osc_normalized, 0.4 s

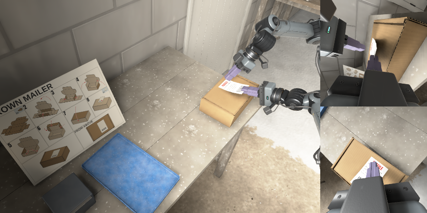R 363 -8 909, 33 41 -85, 72 -69 -6, 0. L 274 -6 887, 94 0 -34, -34 0 -94, 0. Base. Camera 83 852 1630, 41 -53 -74, -77 -63 3

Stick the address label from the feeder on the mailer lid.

[0.007, 0.058, -0.172, 0.000, 0.000, 0.000, 1.00, -0.003, 0.001, -0.002, 0.000, 0.000, 0.000, 1.00, 0.000, 0.000, 0.000]
